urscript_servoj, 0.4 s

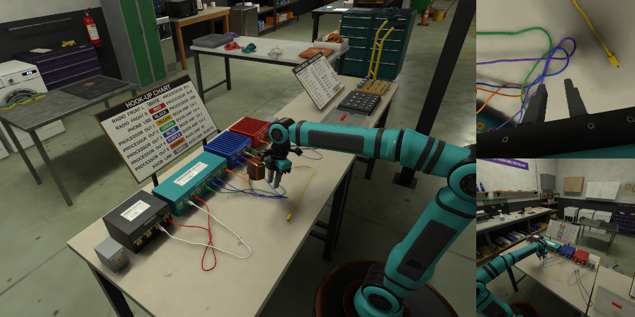R joints 19 -13 112 9 77 -70, 521 -125 89, 12 12 -99, -76 65 -2, 28. Base. Camera 362 739 815, 27 -78 -57, -96 -29 -5
servoj([0.3356, -0.2319, 1.9539, 0.1545, 1.3419, -1.2237])
rq_move(190)
set_base([0.000, 0.000, 0.0000])

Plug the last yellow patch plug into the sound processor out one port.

servoj([0.1175, -0.3531, 2.0821, 0.0138, 1.4064, -1.4753])
